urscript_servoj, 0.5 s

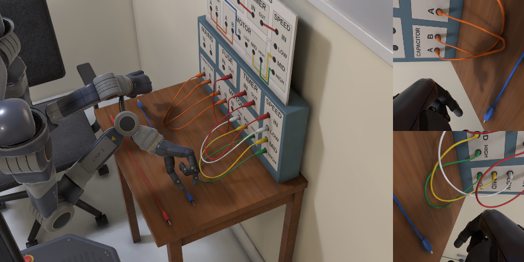R joints -70 15 49 107 -58 -84 -7, 451 -212 66, -1 -70 -72, 100 -2 0, 11, tips 15 29 125, 16 65 125, 6 44 74, -10 40 66, -21 39 59. L joints -32 9 10 109 -49 -86 -6, 456 229 66, 2 70 -72, -100 3 0, 11, tips 15 -28 124, 15 -66 125, 6 -43 74, -10 -41 66, -21 -39 59. Torso joints 527. Base. Camera 137 -1064 1120, 27 67 -69, 91 -41 -3
servoj([-1.2174, 0.2603, 0.8539, 1.8742, -1.0128, -1.4606, -0.1232]) # right
rq_move(226) # right
set_thumb([0.015, 0.029, 0.125]) # right
set_index([0.016, 0.065, 0.125]) # right
set_middle([0.006, 0.044, 0.074]) # right
set_ring([-0.010, 0.040, 0.066]) # right
set_little([-0.021, 0.039, 0.059]) # right
servoj([-0.5585, 0.1515, 0.1685, 1.9104, -0.8465, -1.5095, -0.1102]) # left
rq_move(225) # left
set_thumb([0.015, -0.028, 0.124]) # left
set_index([0.015, -0.066, 0.125]) # left
set_middle([0.006, -0.043, 0.074]) # left
set_ring([-0.010, -0.041, 0.066]) # left
set_little([-0.021, -0.039, 0.059]) # left
set_torso([0.527])
set_base([0.000, 0.000, 0.0000])

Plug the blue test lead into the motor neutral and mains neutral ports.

servoj([-1.2367, 0.2179, 0.8401, 1.8224, -1.0332, -1.4387, -0.0620]) # right
set_index([0.015, 0.065, 0.125]) # right
set_ring([-0.010, 0.040, 0.065]) # right
servoj([-0.5713, 0.1385, 0.1535, 1.8429, -0.9003, -1.4855, -0.0485]) # left
rq_move(224) # left
set_thumb([0.014, -0.028, 0.124]) # left
set_index([0.015, -0.065, 0.125]) # left
set_base([0.000, 0.000, -0.0002])
